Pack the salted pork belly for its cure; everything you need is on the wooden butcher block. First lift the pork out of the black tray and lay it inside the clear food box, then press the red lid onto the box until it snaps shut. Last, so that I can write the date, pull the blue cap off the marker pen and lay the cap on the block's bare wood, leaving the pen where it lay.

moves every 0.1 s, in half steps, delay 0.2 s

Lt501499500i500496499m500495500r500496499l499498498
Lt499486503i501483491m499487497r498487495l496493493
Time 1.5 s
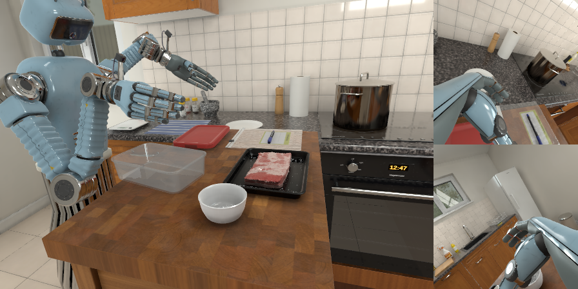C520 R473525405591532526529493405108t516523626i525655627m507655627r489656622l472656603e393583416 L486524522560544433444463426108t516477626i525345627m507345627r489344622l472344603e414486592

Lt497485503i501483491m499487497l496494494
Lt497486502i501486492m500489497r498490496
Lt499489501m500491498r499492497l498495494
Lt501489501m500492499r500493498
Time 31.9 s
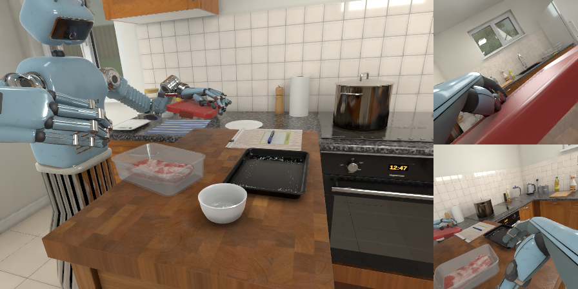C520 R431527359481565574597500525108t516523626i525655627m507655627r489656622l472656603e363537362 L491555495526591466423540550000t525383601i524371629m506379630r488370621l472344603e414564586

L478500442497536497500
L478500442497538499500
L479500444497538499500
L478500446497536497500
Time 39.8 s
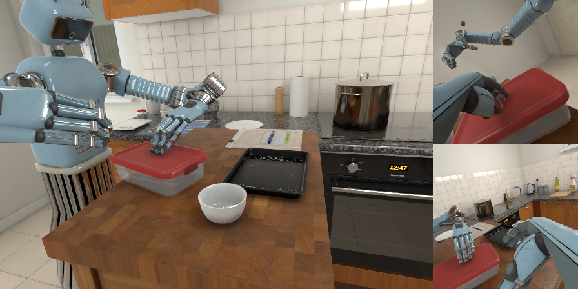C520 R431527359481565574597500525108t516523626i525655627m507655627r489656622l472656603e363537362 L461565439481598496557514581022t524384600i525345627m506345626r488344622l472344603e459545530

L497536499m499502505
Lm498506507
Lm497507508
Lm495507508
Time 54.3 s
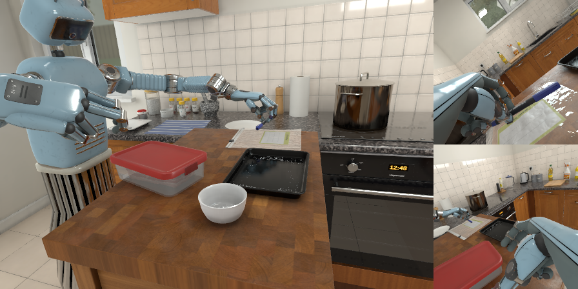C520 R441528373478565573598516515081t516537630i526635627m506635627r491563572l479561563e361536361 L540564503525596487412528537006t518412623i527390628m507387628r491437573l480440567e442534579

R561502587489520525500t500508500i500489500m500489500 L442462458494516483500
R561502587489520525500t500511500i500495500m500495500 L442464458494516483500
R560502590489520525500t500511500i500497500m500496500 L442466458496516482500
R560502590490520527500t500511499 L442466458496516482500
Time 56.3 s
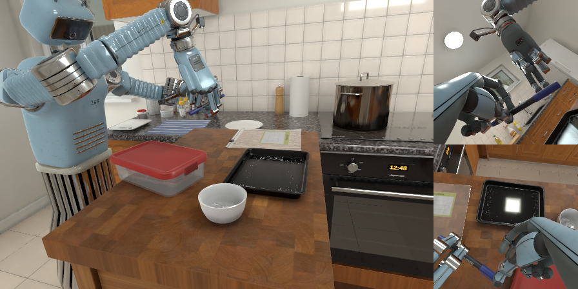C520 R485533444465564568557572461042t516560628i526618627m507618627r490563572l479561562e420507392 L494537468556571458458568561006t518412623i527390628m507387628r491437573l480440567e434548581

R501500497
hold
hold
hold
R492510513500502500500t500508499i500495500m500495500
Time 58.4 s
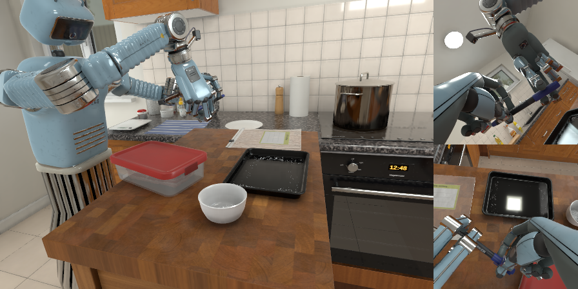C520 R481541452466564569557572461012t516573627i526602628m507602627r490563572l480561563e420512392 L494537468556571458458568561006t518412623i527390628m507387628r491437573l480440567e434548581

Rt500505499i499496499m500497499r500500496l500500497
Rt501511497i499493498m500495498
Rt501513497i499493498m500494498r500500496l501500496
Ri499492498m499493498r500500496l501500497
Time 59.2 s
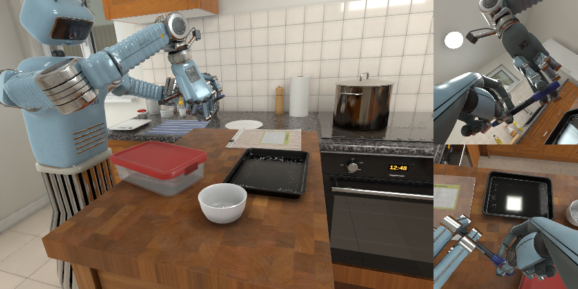C520 R482541452466564569557573461007t516575627i526599627m506599627r491563565l479562556e420512391 L494537468556571458458568561007t518412623i527391627m507388628r491437573l480440567e434548581

Lt500498499i500502500
Ri497489497m500490497r500500497l500501497 Lt500499500i500501500m500501500
Lt500501500i500499500m500499500l500499500
Rr500501498 Lt500503500i500496500m500496500l500499500
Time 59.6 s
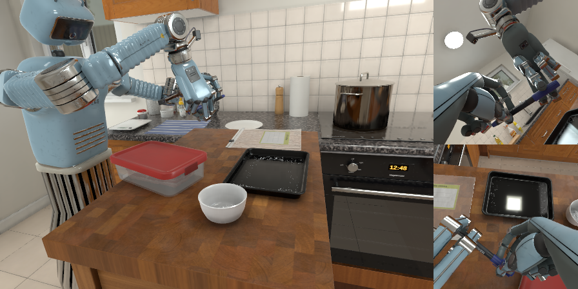C520 R481541452466564569556573461007t516574627i527598628m507598627r490562561l478562553e420512392 L494537468556571458458568560007t517412624i528390628m507388628r491437573l480440567e434548581

Lt500508502i500494500m500494500l501500500
Lt500514504i499495500m500494500l501500498
Rr499502499l501500499 Lt499514502i498501500m500499500r500500499
Lt499510501i499504500m500504500l501500498
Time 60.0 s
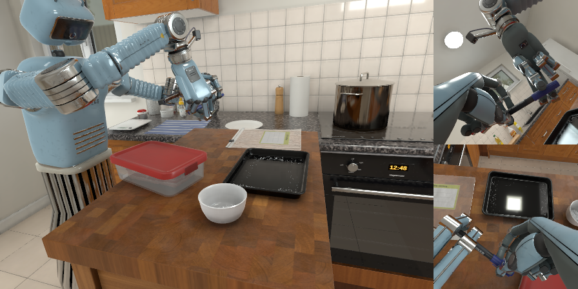C520 R481541452466564569557572461007t516574627i526598628m507598628r491563559l478563551e420512392 L494537468556571459458568561017t517418625i528386628m507383628r491437573l479439567e434548581

Lt499504500i499504500m500508500l500500498
Lt500502499
Lt500501499
L499498498502502499500l501500499
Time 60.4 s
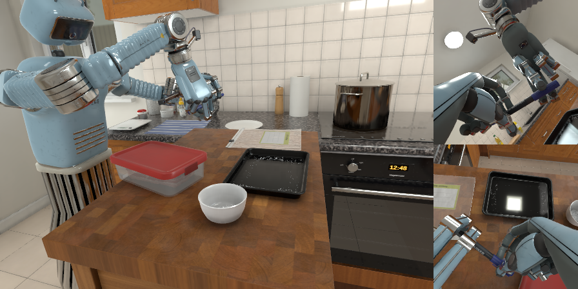C520 R481541452466564569557572461007t516574627i526598628m507598628r490564558l478563551e420512392 L494537468556571459458568561026t516431627i526389628m507388628r491437572l479439564e434548581

L501496496504506499500
L504496494505508496500
L506494494505510496500
L504494494505510496500
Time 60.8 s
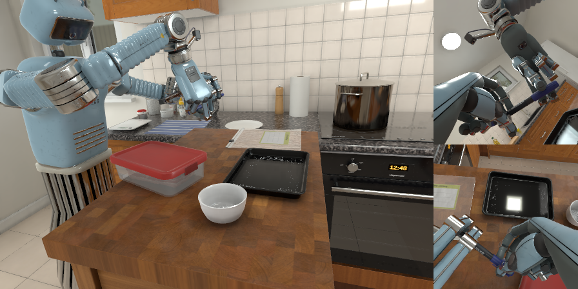C520 R481541452466564569557572461007t516574627i526598628m507598628r490564558l478563551e420512392 L495537467556572458462567564026t516432627i526389628m507389628r491437572l480439563e435545582

L503494495505508496500
hold
hold
hold
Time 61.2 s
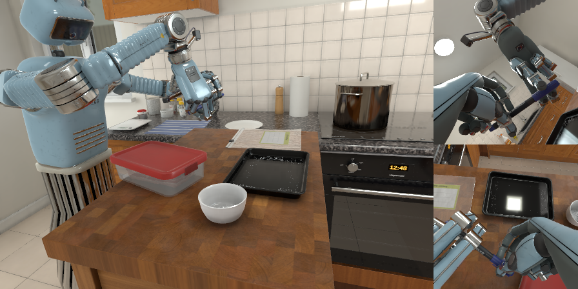C520 R481541452466564569557572461007t516574627i526598628m507598628r490564558l478563551e420512392 L495536466555572457467566568026t516432627i526389628m507389628r491437572l480439563e437540583

L497498503501498497500t500499502i500505500m500505500
L495494504503498495500t500495500
L494494502t500495499i500505500m500505500
L496496501501498497500i500501499m500501499r499500499l500500499
Li500502500m500501500
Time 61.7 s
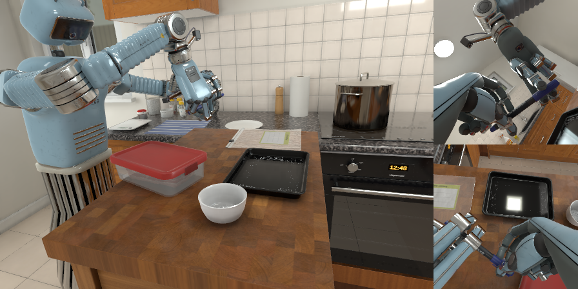C520 R481541452466564569557572461007t516574627i526598628m507598628r490564558l478563551e420512392 L495535467557571459468566568019t516429628i526393628m507393628r491437572l480439563e436540583

Lt500500501m500502499
Lt500497500i499505500m500505499r500500496l501500496
Lt500502500i500501500m499500500r500500501l501500500
Lt500500499i500505500m500505501
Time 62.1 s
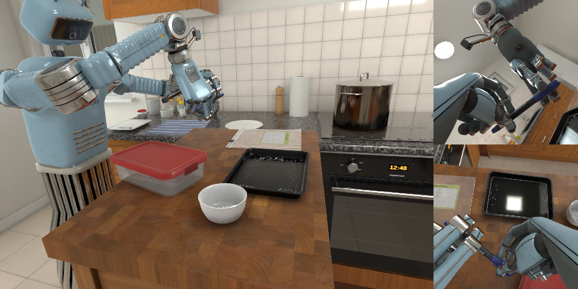C520 R481541452466564569557572461007t516574627i526598628m507598628r490564558l478563551e420512392 L495535467558571460468566568014t516426627i526396627m507396627r490437571l479439562e436540583

Lr500499502
Lt500499500i500505500
Li500500499m500500499
Lt500494498i500501499m500502499r500500498l501500499
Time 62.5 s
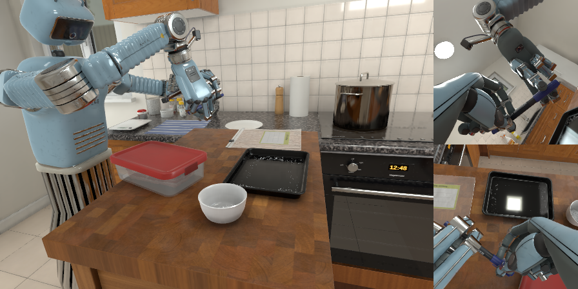C520 R481541452466564569557572461007t516574627i526598628m507598628r490564558l478563551e420512392 L495535467558571460468566568009t516426627i526400628m507400628r491437572l479439562e436540583

Lt501490496i499504498m500504498r500500496l501500496
Lt501489496i499506499m499506498
Lr500500496l501500496
Li499506499m499507498r499500496l501500497
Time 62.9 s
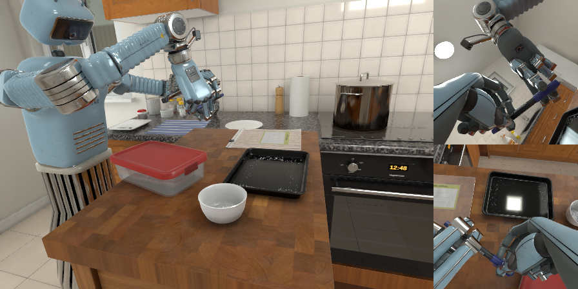C520 R481541452466564569557572461007t516574627i526598628m507598628r490564558l478563551e420512392 L495535467558571460468566568006t516423626i526400627m507400627r491437569l480439560e436540583

Rt503516494r500501499 Lr499500496l501500497
Lr499500496l500500497
Rt503520493i497488497m498488496r500501500 Lt501488496i498507498m500507498r500500496l500500497
Rt504527488i496484494m498484493 Lt502480491i497512496m500512495l500500497
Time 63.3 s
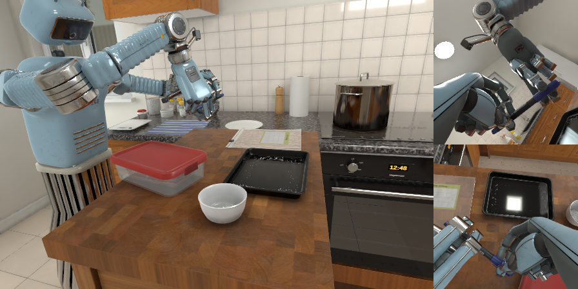C520 R481541452466564569557572461007t517574627i526598628m507598628r490564558l478563551e420512392 L495535467558571459468566568006t516423626i526401627m506401627r491438564l479439555e436540583

Rt504528487i496483494m498483493 Lt503476489i497515495m499515494r500499497l500499497
Rt504528487
Lt503477489m498516494r499499498
R495500497 L501498502r499498498l501500499
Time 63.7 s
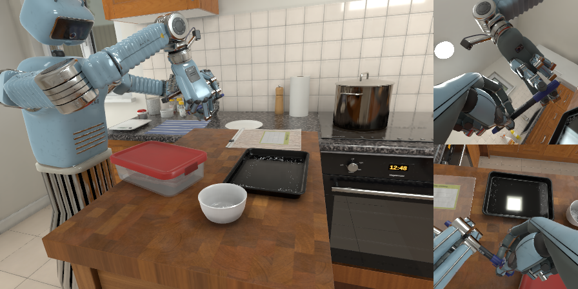C520 R482541452466564569557572461006t517575627i527598628m508598627r490565558l478563551e420512391 L495535467558571460468566568004t516422626i525401627m506401627r491438560l478438552e436540583

R492502496 L504496505i497515495
R492504494 L508496506
R490504491 L513496508
R485506486 L520494514
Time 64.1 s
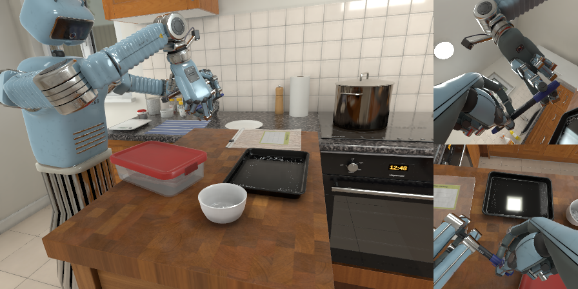C520 R481541452466564569557572461006t517575627i527598628m508598627r490565558l478563551e420512391 L494534467557571459468566568004t516422626i525401627m504401627r490436558l478437551e436540583

R483504487 L515492514
R480506486 L515492514
R480506486 L515494514
L510496509
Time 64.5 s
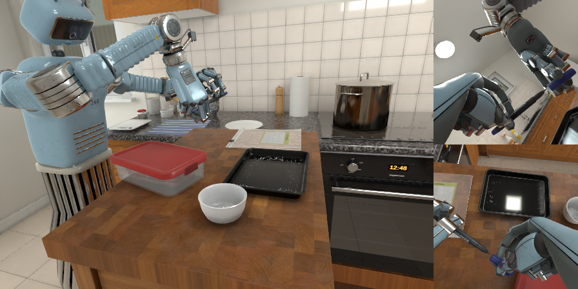C520 R477542449466564569557572461006t517575627i527598628m508598627r490565558l478563551e417514387 L499533470558571459468566568004t516422626i524401627m504402627r490436558l478437551e436537585

R497500497
hold
hold
hold
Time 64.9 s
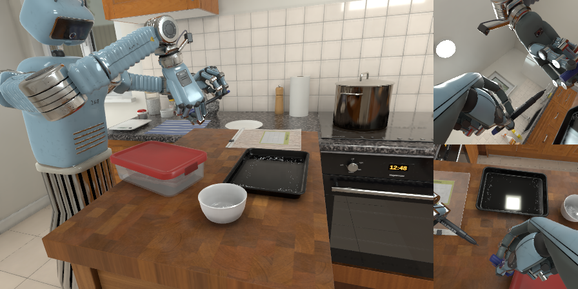C520 R476543448466564569557572461006t517575627i527598628m508598627r490565558l478563551e416514386 L500533471558571459468566568004t516422626i524401627m504402627r490436558l478437551e435536586

hold
R492500477494498496500 L514506510502494506500
R483500451489496491500 L532512521504488511500
R475500426485496486500 L546516529504486518500
R471500413480494486500 L556520534506482523500
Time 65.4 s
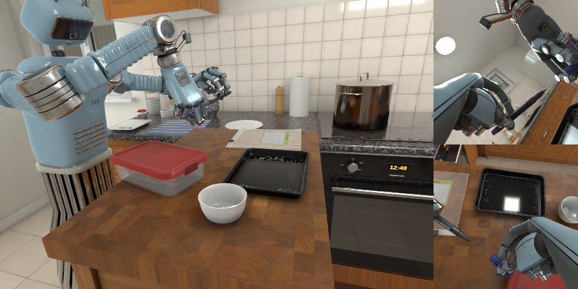C520 R475543442467568565560569459006t517575627i527598628m508598627r490565558l478563551e413514383 L504534474556574463462563567004t516422626i524401627m504402627r490436558l478437551e436534586

R469502407478492484500 L564522540506480525500
R468502405477492482500 L567522543506480525500
R465504404477492482500 L568522545506480525500
R465506404477492482500 L570522544508478525500t502477489i498516494
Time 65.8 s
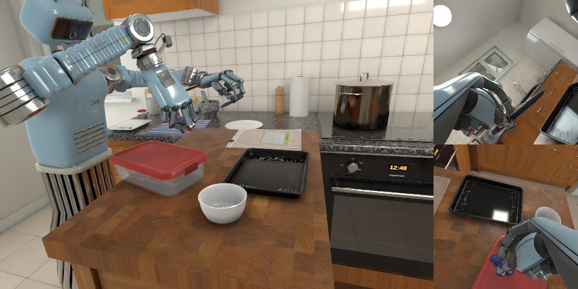C520 R469544424473580554569556453006t517575627i527598628m508598627r490565558l478563551e402513374 L515539481548583472444553564004t516422626i524401627m504402627r490436558l478437551e437528585

R468508405475492483500e409490461 L572524545508478525500
R468512405475492483500e405484469 L573524547506478525500
R466514406475492481500 L575522548506478525500
R466518406474492479500 L578522550508480525500
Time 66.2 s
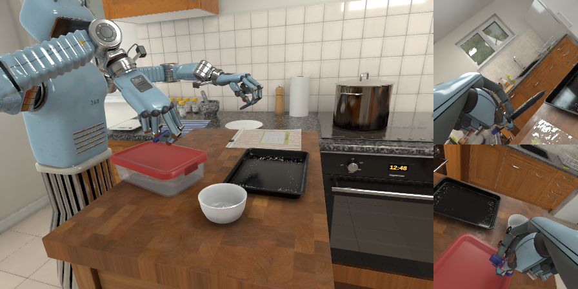C520 R462546402482591537578536449006t517575627i527598628m508598627r490565558l478563551e383512364 L530545492534593483426537556004t515422626i525401627m504402627r490436558l478437551e442520582

R467524408474492479500 L575532548508480525500
R469534413474492479500 L570546544508480523500
R475556432475494483500 L553568533506482519500e528514459
R480578454480494486500 L532584521504486513500
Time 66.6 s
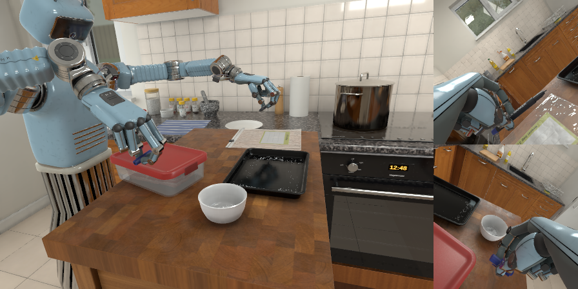C520 R456551381495598517585513449006t517575627i527597628m508598627r490565558l478563551e359508360 L546552503516598492413518545004t515422626i525401627m504402627r490436558l478437551e448517575

R490592476485496488500 L516588509503490509500
R494592496490498491500 L505584503503492508500
R499576503494498496500 L500568500
R499556503497498497500 L499550498503498501500
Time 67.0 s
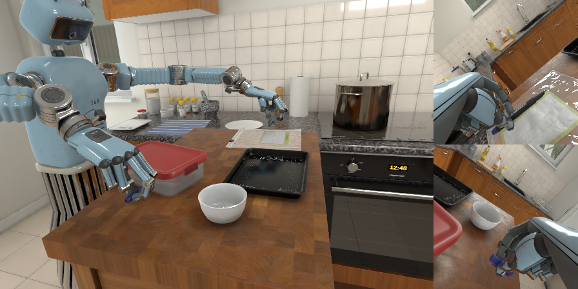C520 R453571371505600502588496452006t517575627i527597628m508598627r490565558l478563551e347510360 L552571507505600496407506537004t515422626i525401627m504402627r490436558l478437551e453524566

R498538501 L500532500
R500526500t505528487r500500499 L499522498
R500514500 L498512501
hold
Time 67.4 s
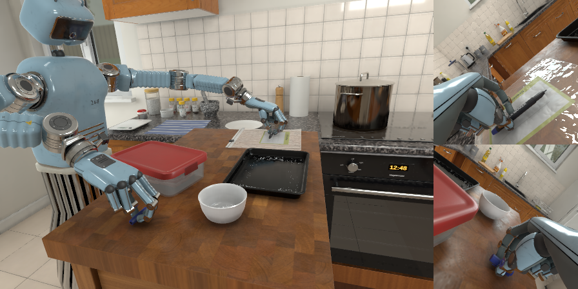C520 R453580372507600501588495454006t517575627i527598628m508598627r490565558l478563551e348516360 L552579507505600497407505536004t515422626i525401627m504402627r490436558l478437551e454528565

hold
hold
Rt502514495i497491498m498491497 Lt503479491i498513496m501513495r500499501
Rt499500500i500499500m500499500 Lt502490497i500504498m501504497r500499504l501502503
Rt500497500i500502500m500502500 Lt501504500i501493500m501493499r500501511l501502508
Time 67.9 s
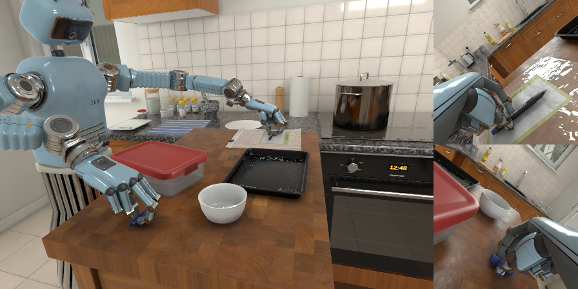C520 R453581371507600501588494453006t517575627i527598628m508598628r491565557l478563551e348517359 L552580507505600497407505536004t515422626i525401627m504402627r490436558l478437551e453529565

Rt500496499i500504499m501504499 L500500500t501508500i501490500m501489500r500500508l501501509
Rt500494502i499513499m500513499r500500502l500500502 Lt501508500i500490501m501490501r500500504
Rt500488499i499515499m499515499r500498508l501498507 Lt501507499i500495501m502494501r500500503l501500503
Rt500493498i499509499m498509499r500499506l501499505 Lt501504498i500499500m501499500r500500503l501500502
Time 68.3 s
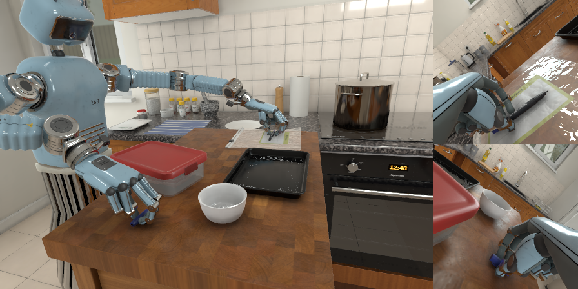C520 R453580372507600501588494453015t517572627i527604628m509604627r491564558l478563551e348517359 L552580507505600497407505536019t516428626i526392627m506391627r491436567l479439560e454529565

Rt501497497i499501500m499501500r500497506l501499507 Lt501499498
Rt500498498r500500507l501499505 Lr500500502
Rt500497500i500498500 Lt499500502
Rt500499500r499502504l501500502 Lt499502503
